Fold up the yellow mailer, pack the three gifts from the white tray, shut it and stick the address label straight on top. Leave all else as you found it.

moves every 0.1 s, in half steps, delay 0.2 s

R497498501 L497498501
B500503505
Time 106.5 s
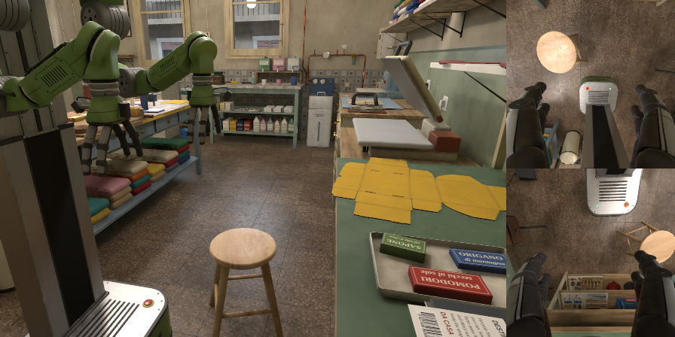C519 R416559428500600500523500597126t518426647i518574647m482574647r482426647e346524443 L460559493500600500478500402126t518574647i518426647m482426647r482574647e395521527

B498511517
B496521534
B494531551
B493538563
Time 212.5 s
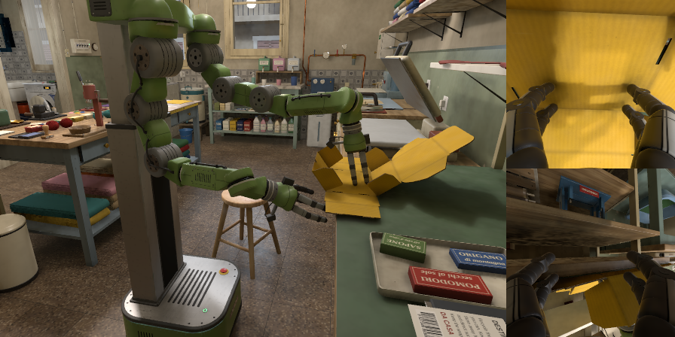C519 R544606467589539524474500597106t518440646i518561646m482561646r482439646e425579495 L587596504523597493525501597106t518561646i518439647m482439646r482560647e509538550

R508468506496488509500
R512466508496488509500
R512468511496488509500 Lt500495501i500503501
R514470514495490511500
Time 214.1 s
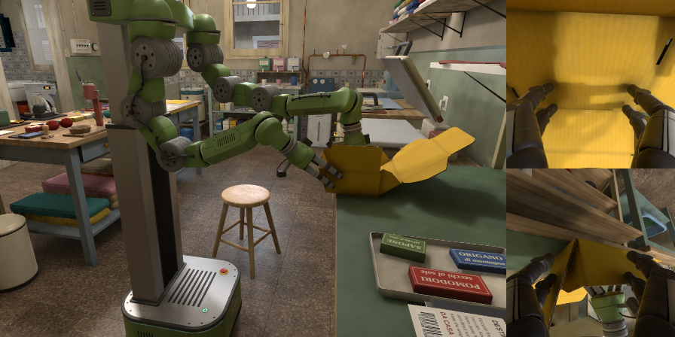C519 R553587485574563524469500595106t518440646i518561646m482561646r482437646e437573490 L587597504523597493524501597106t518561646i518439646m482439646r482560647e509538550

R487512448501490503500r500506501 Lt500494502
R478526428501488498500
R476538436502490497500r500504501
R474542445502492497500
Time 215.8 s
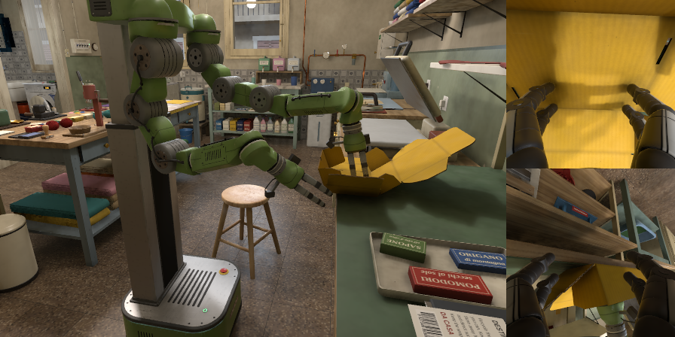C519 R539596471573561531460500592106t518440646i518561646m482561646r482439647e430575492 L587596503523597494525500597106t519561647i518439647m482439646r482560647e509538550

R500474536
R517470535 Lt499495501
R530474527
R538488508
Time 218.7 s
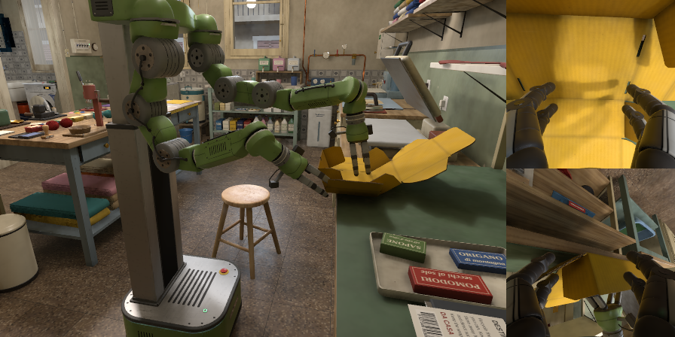C519 R545592476572561532460500592106t518440646i518561646m482561646r482439647e433574490 L588589506520598495525500597105t518561646i518440647m482439646r482560647e511534551

L502444501499500497500t500492500i500506499m500509500r500494499
L503428499498500496500t500488501i500511500m500514501r500489500
L500430500499500497500t500490500i500511499m500514500r500487500
L500430500499500497500t500493500i500512500m500513500r500487500
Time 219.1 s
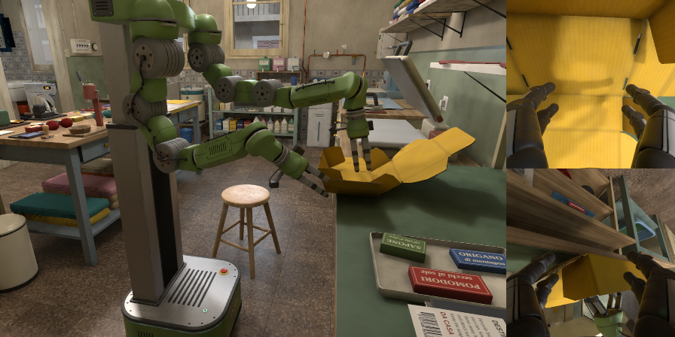C519 R545592476572562532460500592106t518440646i518561646m482561646r482439647e433574490 L589584506521598495525500597101t518558646i518441647m482442646r482558646e511532551

L502434501t500496500i500512500m500512500r500488500
L506458521496506499500t500496500i500512500m500512500r500488500
L509484540492510504500t500494500i500512500m500512500r500488500
L509504554491514506500t500492500i500512500m500505500r500490500
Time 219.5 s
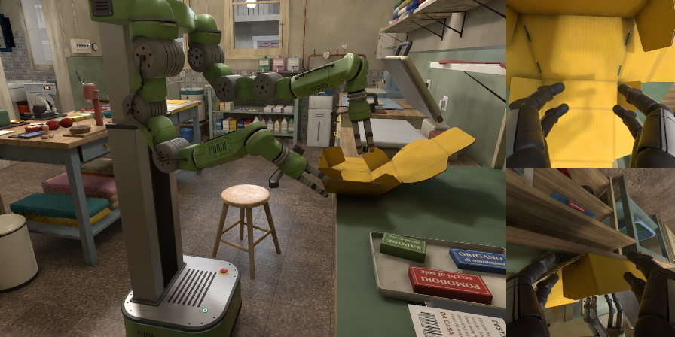C519 R545592476572561532460500592106t518440646i518561646m482561646r482439647e433574490 L590568506523597494525500597074t518547647i518457647m482460646r482541646e512525551

L512502554489514505500t500490500i500505500m500505500r500495500
L509506554491516506500t500488500i500505500r500496500
L511502553491516506500t500497499i500506499m500507499r500494499
L509502552491514506500t500489498i500521495m500520495r500480495
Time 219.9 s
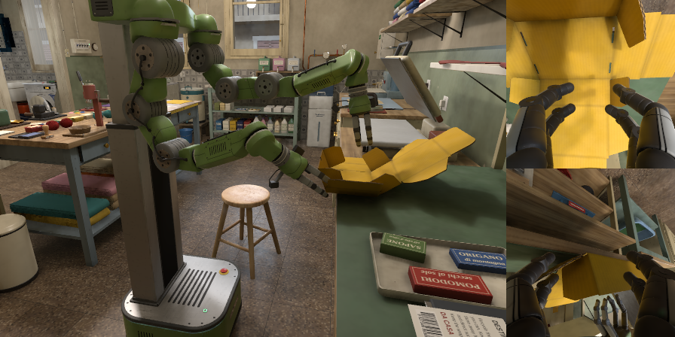C519 R545592476572562532460500592106t518440646i518561646m482561646r482439647e434574490 L592568515519597485534508594053t518537647i518468647m482469646r482531646e514527559

L512502551489514505500t500497500i500501500m500500501r500500501
L511502553491514506500t500490499i500509498m500508498r500492498
L511502553491514506500t500502501i500490502m500490502r500510502
L511502553491514506500t500502501r500507501
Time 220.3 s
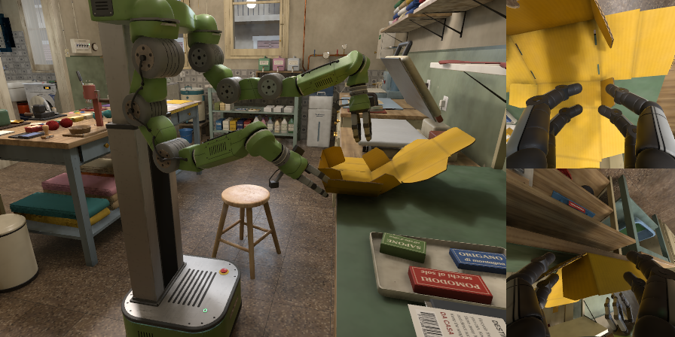C519 R545592476572561532460500592106t518440646i518561646m482561646r482439647e433574490 L595569526513597477544515589033t518528646i518479645m482479645r482522645e516528566

L509502547491514506500
L505502532
L501498513497504501500
hold
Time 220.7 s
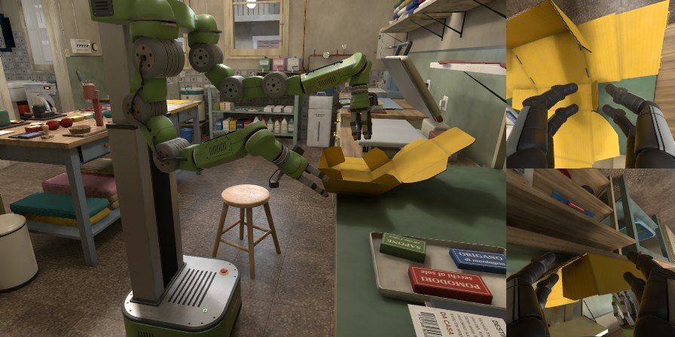C519 R545592476572561532460500592106t518440646i518561646m482561646r482439647e433574490 L597570534506596471550522584041t518529647i518472646m482472646r482528646e519526571

hold
hold
hold
L497500501
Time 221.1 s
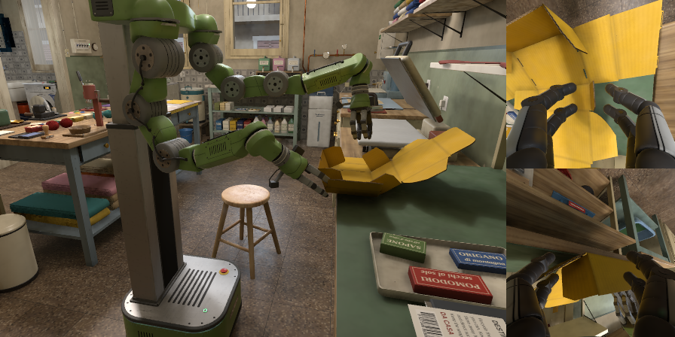C519 R545592476572561532460500592106t518440646i518561646m482561646r482439647e433574490 L597570536506595470552523582042t518529647i518471646m482471646r482529646e520526573

hold
hold
L496498499
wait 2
L499516497
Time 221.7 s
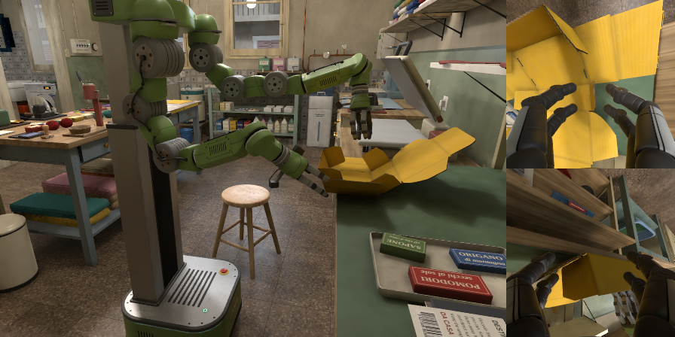C519 R545592476572562532460500592106t518440646i518561646m482561646r482439647e433574490 L597570536506595470552523582042t518529647i518471646m482471646r482529646e520526573

L502532494
L500542493
L500540493
L500542493
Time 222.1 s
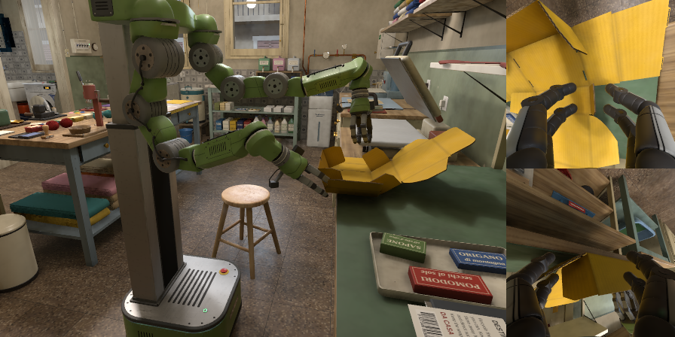C519 R545592476572562532460500592106t518440646i518561646m482561646r482439647e433574490 L597576535505595470552523582042t518529647i518471646m482471646r482529646e520528572

L500542493
L499540494
L499536494
L499524497
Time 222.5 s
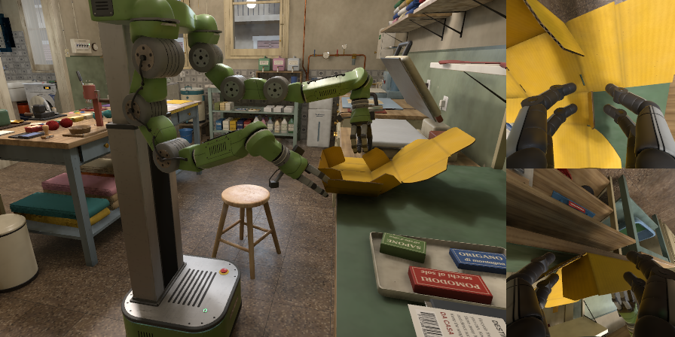C519 R545592476572562532460500592106t518440646i518561646m482561646r482439647e433574490 L598585533505595470552523582042t518529647i518471646m482471646r482529646e520532571

hold
hold
hold
L497498501t500510500i500489500m500509500r500491500
Lt500525500i500488500m500512498r500487498
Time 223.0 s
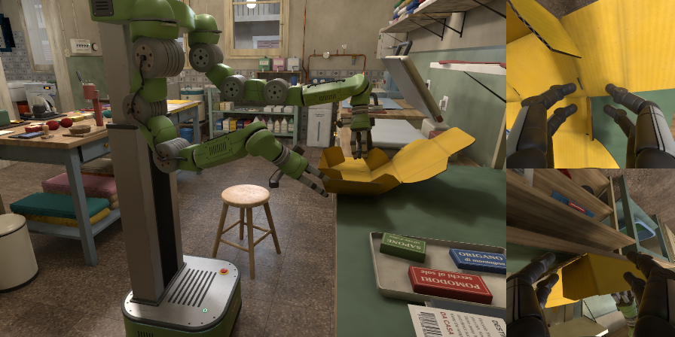C519 R545592476572562532460500592106t518440646i518561646m482561646r482439647e433574490 L598588532506595470552523582042t518529647i518471646m482471646r482529646e520533571

Lt500522500m500515496r500485496
Lt500515500i500495500m500515495r500485495
Lt500509500m500514494r500486494
Lt500507500m500514493r500486493
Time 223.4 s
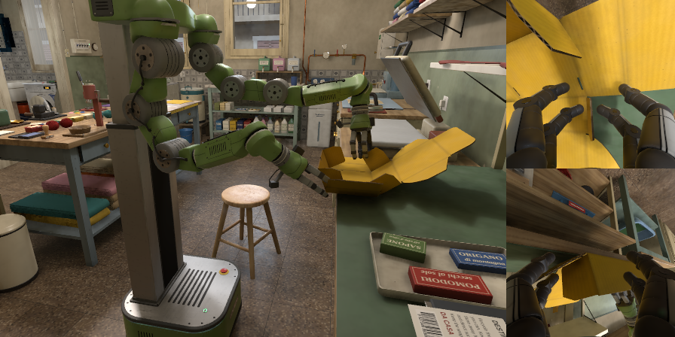C519 R545592476572562532460500592106t518440646i518561646m482561646r482439647e433574490 L598588532506595470552523582075t518551647i518460646m482484644r482516644e520533571

Lt500507500m500513493r500487493
Lt500506500m500513492r500487492
Lt500506500
Lt500506500m500513493r500487493
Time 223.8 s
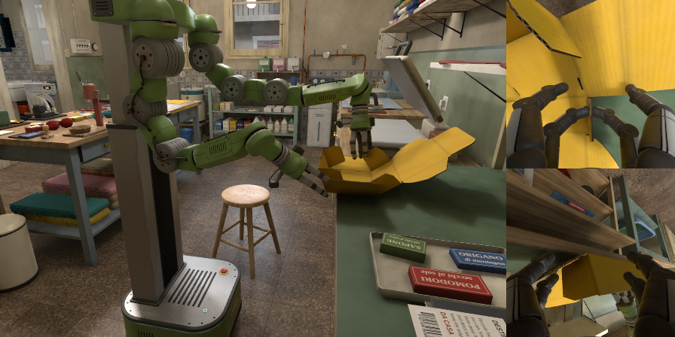C519 R545592476572562532460500592106t518440646i518561646m482561646r482439647e433574490 L598588532506595470552523582086t518561647i518459646m482493640r482507640e520533571

Lt500506500
Lt500506499
R498498503 Lt500506499
R495492511
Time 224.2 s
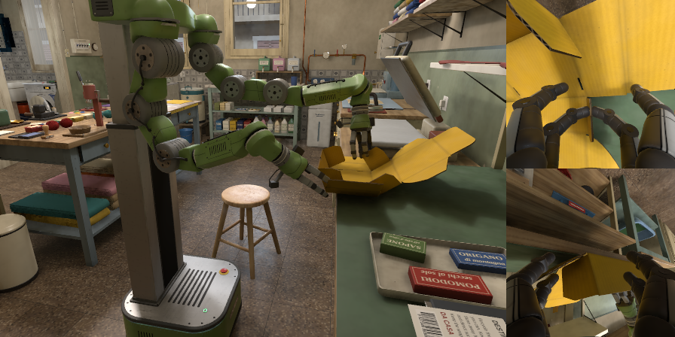C519 R545592476572562532460500592106t518440646i518561646m482561646r482439647e433574490 L598588532506595470552523582094t518569647i518459646m482493639r482507640e520533571

R491486518
R479488517
R468496512
R461500508
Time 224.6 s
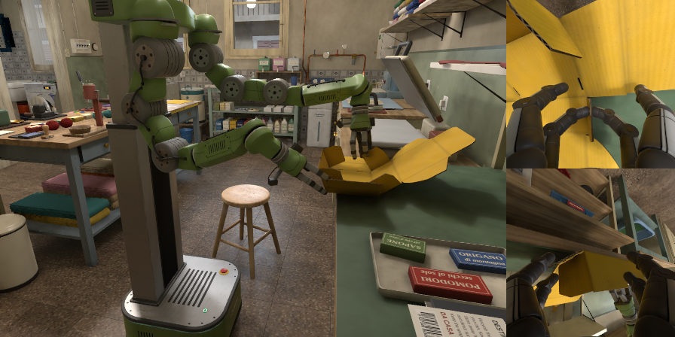C519 R543590479572562532460500592106t518440646i518561646m482561646r482439647e431574491 L598588532506595470552523582098t518573646i518459646m482493639r482507640e520533571

R463502504
R473510494
R484520480
R490528472
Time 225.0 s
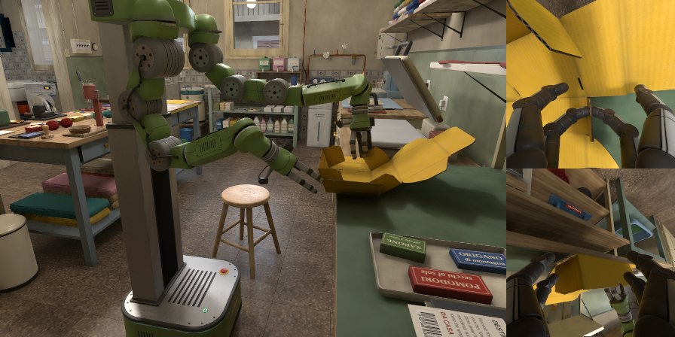C519 R537591480572561531460500592106t518440646i518561646m482561646r482439647e426574494 L598588532506595470552523582098t518573646i518459646m482493639r482507640e520533571

R494526472
R511516476e507500497 Le503508499
R530506479
R543502483
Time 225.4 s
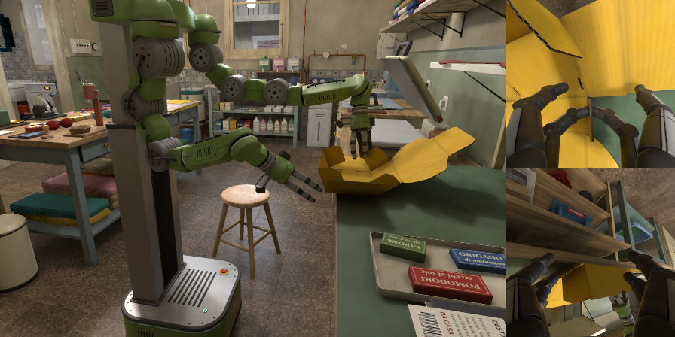C519 R536596474572561532460500592106t518440646i518561646m482561646r482439647e426575494 L598588532506595470552523582098t518573646i518459646m482493639r482507640e520533571

R544500484 L497498501501502498500
R538494489498498503500 L492500504504504498500
R532486495496496507500 L486502507508508496500
R525482502497496505500 L478504504509504494500
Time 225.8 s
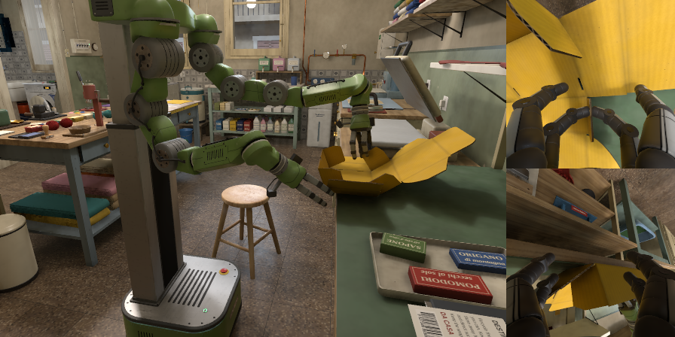C519 R544597471572562532459500591106t518440646i518561646m482561646r482439647e433574490 L598588532506595471553522582098t518573646i518459646m482493639r482507640e520535571

R519482508499496502500 L474506499513498492500
R512484511 L474506492516492491500
R508486513 L478506490516488491500
R507488512 L479508488516486491500
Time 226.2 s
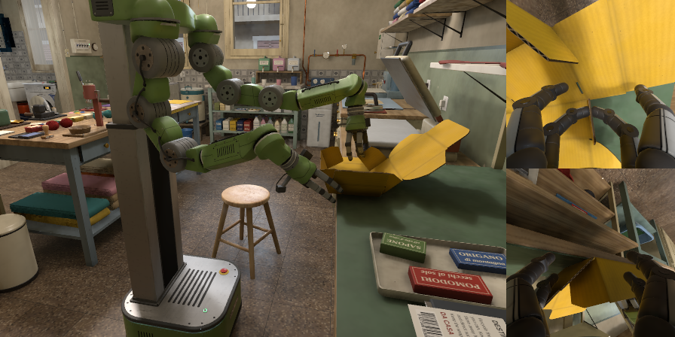C519 R550593472569564533457500590106t518440646i518561646m482561646r482439647e440573486 L594589533512597479553512584098t518573646i518459646m482493639r482507640e514541569

R507488512 L479510488514484493500
R506490513500502500500 L478514486516480494500
R506490516500506500500 L478520486515476496500
R508492517500508500500 L479524484515474496500
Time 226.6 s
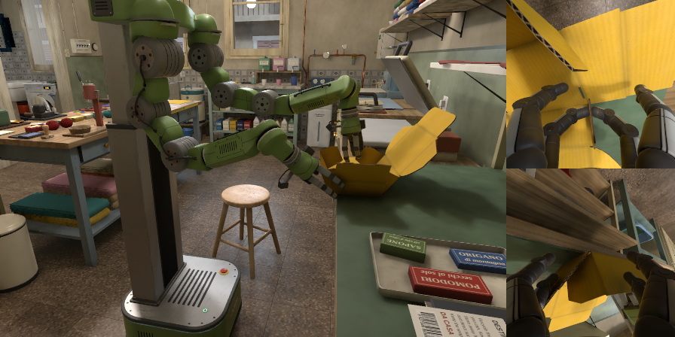C519 R551591474569564533457500590106t518440646i518561646m482561646r482439646e441572486 L590590531520598491544500590098t518573646i518459646m482493639r482507640e508545565

R506494516500508500500 L481526485514474497500
R506496513500508500500 L486528488510484499500
R505498511500508500500 L492528497
hold
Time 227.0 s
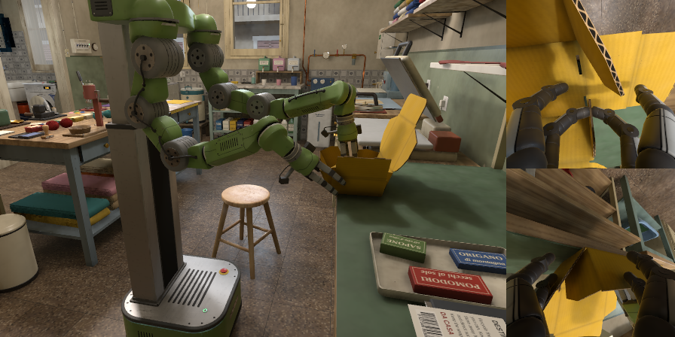C519 R553590476571564529462500593106t518440646i518561646m482561646r482438646e440572488 L587594528523597503529490595098t518573646i518459646m482494639r482507640e505547561

R499498504r500502501 L498510503
Li500499501
L498510503502500501500
Li500498502
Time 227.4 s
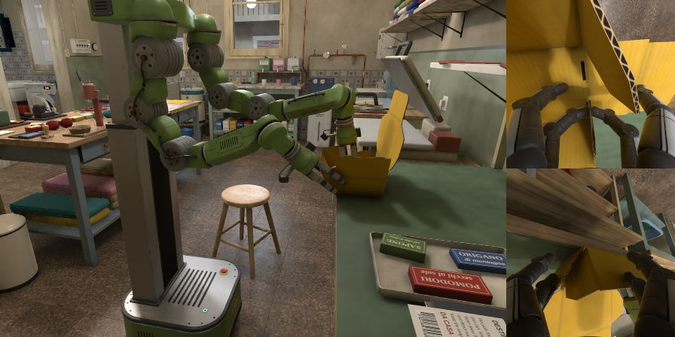C519 R553590477572564527464500593106t518440646i518561646m482561646r482438647e440572488 L587595528523597503528490595098t518573646i518460646m482494639r482507640e505547561

Rr500503500
hold
Li500497502
R502498501
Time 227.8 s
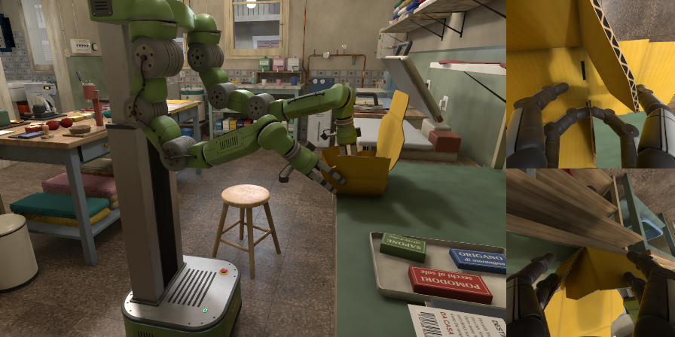C519 R553590477572564527464500593106t518440646i518561646m482561646r482439647e440572488 L587595528523597503528490595098t518573646i518460647m482494639r482507640e505547561

hold
Rr500503501
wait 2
R512498503500510500500
R526498505500520500500
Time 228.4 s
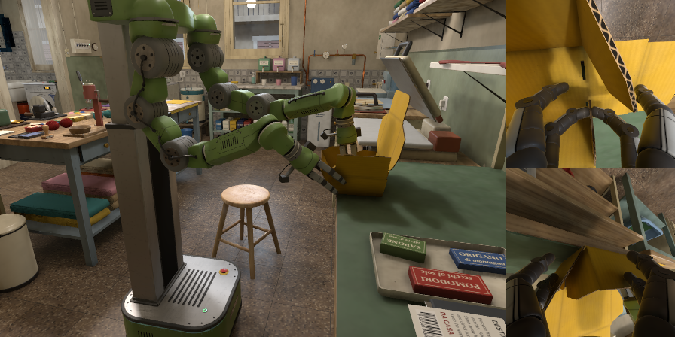C519 R553590477572564527464500593106t518440646i518561646m482561646r482440647e440572488 L587595528523597503528491595098t518573646i518460648m482494639r482507640e505547561

R532498507500528500500
R527500506500528500500m500499501r500501500
R516500506498518499500
hold
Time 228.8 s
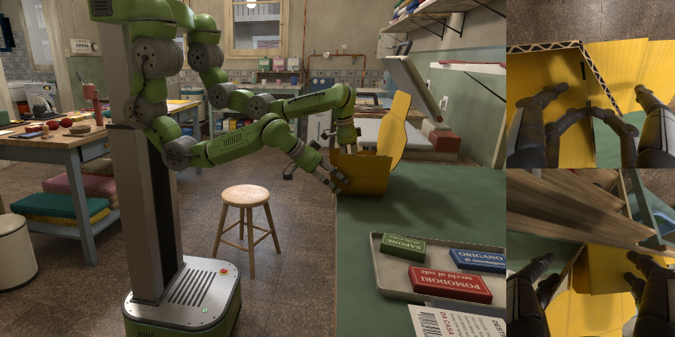C519 R559590477575564516480499598106t518440646i518561646m482561646r482441647e441572489 L587595528523597503528491596098t518573646i518460648m482494639r482507640e505547561

Rr500499500
hold
L496514502501500503500
L498510503497496512500
Rm500498500r500499499 L499506502493490522500
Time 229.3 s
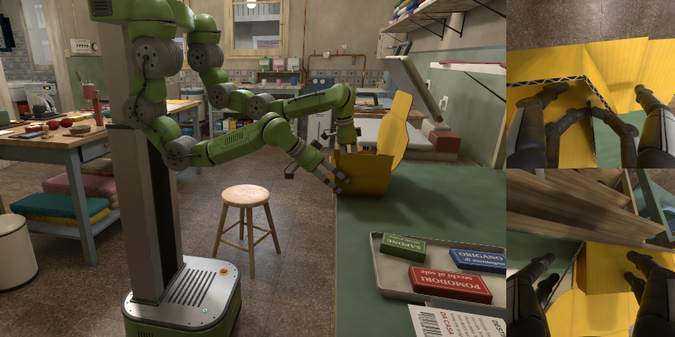C519 R559590478576564514482500598106t518440646i518561646m482562647r482440647e441572489 L587595528523597503528491596098t518573646i518460648m482494639r482507640e505547561

L500500500489488527500i500498498
L500496500489488524500i500498497
L499496502492492516500i500501498
L496496502
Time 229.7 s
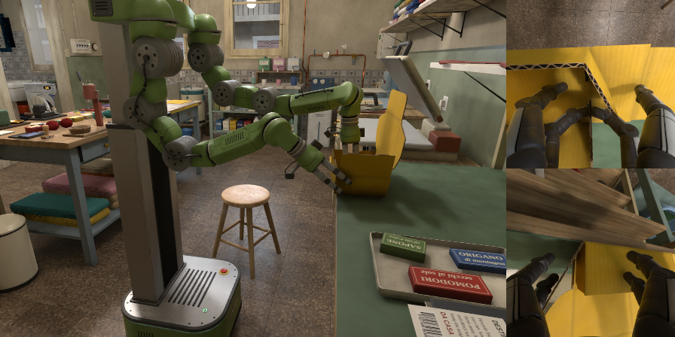C519 R560590478576564513483500599106t518440646i518561646m482560647r482439646e441573489 L587595528507600497521501598099t518573646i518458647m482493639r482507640e512539561

L496498502
hold
Rr500500501 Lt500491500i500509500
Lt500481504i500508502
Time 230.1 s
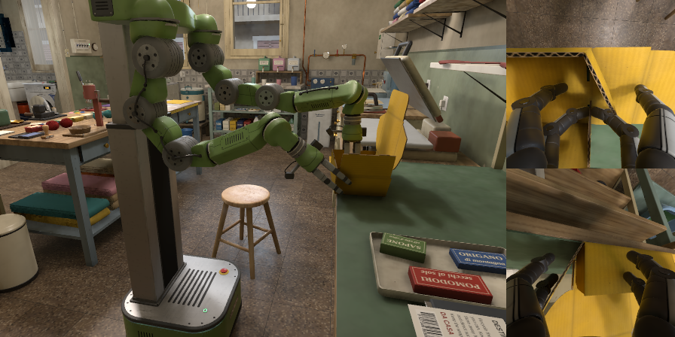C519 R559590478576564513483500599106t518440646i518561646m482560647r482439646e441572489 L587595528505600496520503598099t518573646i518459646m482493639r482507640e513537561

Lt500470505i500515498
Lt500469502i500515497
Rm500500501r500502500 Lt500469499i500515497
Rm500501500 Lt500471496i500515496
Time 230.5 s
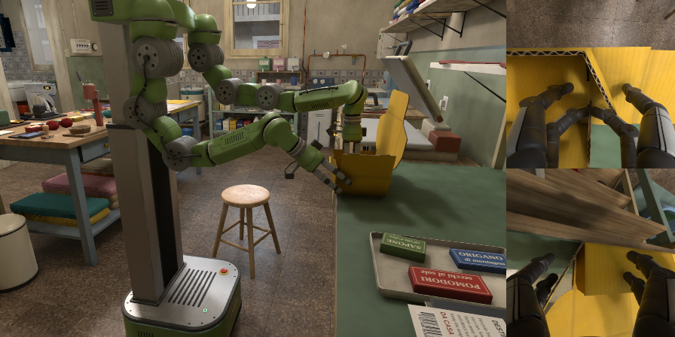C519 R559590478576564513483500599106t518440646i518561646m482560647r482438647e441572489 L587595528505600496520503598055t518543651i518473645m482493639r482507640e513537561

Lt500476496i500514495
Lt500479495i500514494
Lt500480494i500514494
hold
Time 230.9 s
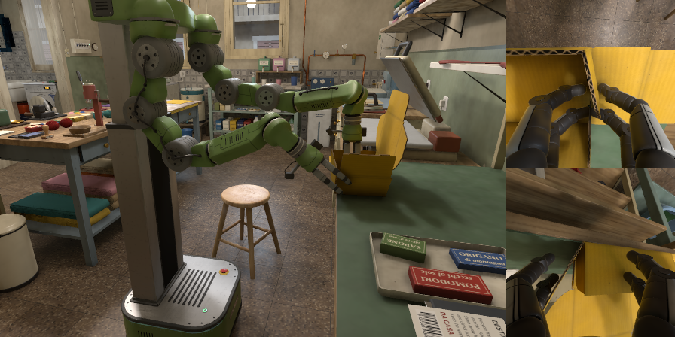C519 R559590478576564513483500599106t518440646i518561646m482561647r482439647e441572489 L587595528505600496520503598006t518511646i518490640m482493639r482507640e513537561

Rm500499500 Lt500494498i500513493
Lt500492496
Lt500489494
Lt500485492i500512493
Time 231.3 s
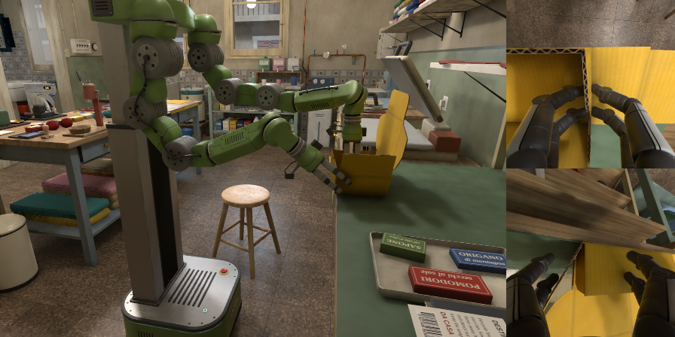C519 R559590478576564513483500599106t518440646i518561646m482561647r482439647e441572489 L587595528505600496520503598000t518507646i518493639m482493639r482507640e513537561

R497500498t500503500i500496500m500497500 Lt500483491
R486504486499496502500t500508500i500490500m500491500 Lt501481490
R472510470501490503500t500511500i500487500m500488500
R463512461501486503500t500509500i500487500m500488500
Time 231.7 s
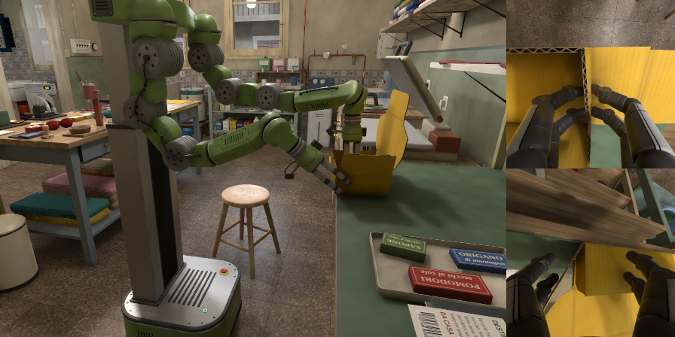C519 R558590477575564514482500598099t518443646i518557646m482558647r482439647e440573489 L587595528505600496520503598000t518504645i518491639m482493639r482507640e513537561

R460514459498484503500t500506500i500487500m500488500
R461514457498484503500t500504500i500487500m500488500
R464512457499488504500t500504500i500487500m500488500
R476504450509500508500t500505500i500488500m500488500
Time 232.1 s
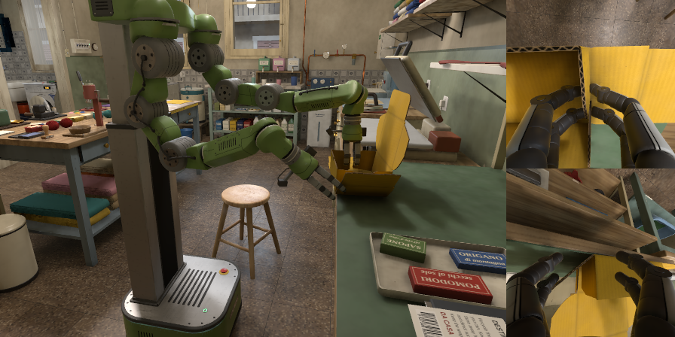C519 R551593468572566521472500596073t518453646i518541646m482543646r482440647e439573488 L587595528505600496520503598000t519503645i518490639m482493639r482507640e513537561

R488494442517512514500t500507500i500488500m500488500
R496488437521518516500t500507500i500488500m500488500
R496488437519520518500t500508500i500490500m500488500
R496488437521520519500t500511500i500496500m500495500
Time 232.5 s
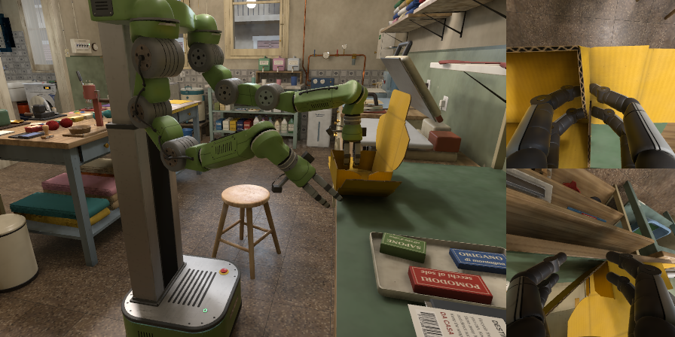C519 R547593459569569525475491596054t518459646i518529646m482531647r482440647e441571485 L587595528505600496520503598000t519503645i518490639m482493639r482507640e513537561

R496486437521520519500t500512500i500497500m500495500
R494488436521518516500t500512500
R494488436521518516500t500502499i500496499m500496499r500505500
R496488437521520516500t500509497i500483495m500483494r500522501
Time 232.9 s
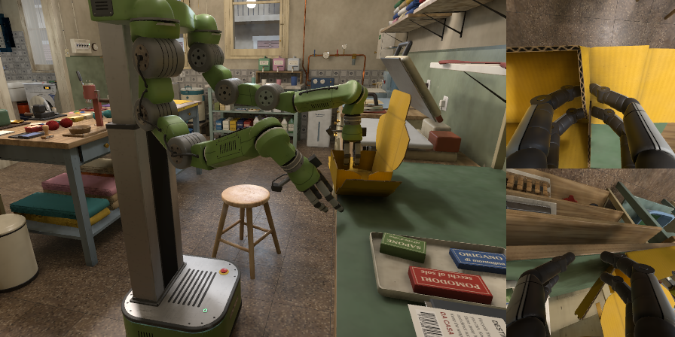C519 R546591444563573527492472596032t518473646i518522646m482522647r482440647e450565475 L587595528505600496520503598000t519503645i518490639m482493639r482507640e513537561

R502486439519518518500t500504500i500500501m500499500r500504500
R530490455519508522500t500502501m500503501r500504499
R561492473518498527500t500500502r500503499
R577492486517492528500r500511500
